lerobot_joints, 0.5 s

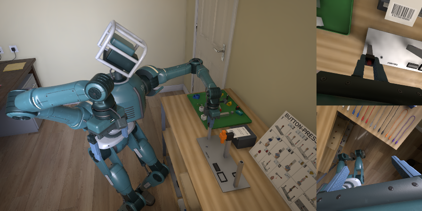R joints 2 132 25 98 -43 105 -156, 328 -351 437, 0 0 -100, 0 -100 0, 110. L joints 98 62 -101 111 -88 85 94, 423 284 125, -1 0 -100, 72 -70 -1, 21. Torso joints 346. Base. Camera 748 -670 916, -49 67 -56, 82 57 -4
{"right_j1.pos": 2.0, "right_j2.pos": 131.8, "right_j3.pos": 25.4, "right_j4.pos": 98.3, "right_j5.pos": -42.8, "right_j6.pos": 104.6, "right_j7.pos": -156.1, "right_grip.pos": 100, "left_j1.pos": 98.0, "left_j2.pos": 62.1, "left_j3.pos": -101.4, "left_j4.pos": 111.0, "left_j5.pos": -87.6, "left_j6.pos": 85.0, "left_j7.pos": 94.1, "left_grip.pos": 19, "t1.pos": 346.3, "forward.pos": 0.0, "left.pos": 0.0, "turn_left.pos": 0.0}

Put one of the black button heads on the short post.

{"right_j1.pos": 1.7, "right_j2.pos": 132.0, "right_j3.pos": 25.5, "right_j4.pos": 98.1, "right_j5.pos": -42.8, "right_j6.pos": 104.5, "right_j7.pos": -156.2, "right_grip.pos": 100, "left_j1.pos": 95.6, "left_j2.pos": 61.7, "left_j3.pos": -102.2, "left_j4.pos": 110.6, "left_j5.pos": -89.5, "left_j6.pos": 82.7, "left_j7.pos": 94.2, "left_grip.pos": 0, "t1.pos": 346.1, "forward.pos": 0.0, "left.pos": 0.0, "turn_left.pos": 0.0}
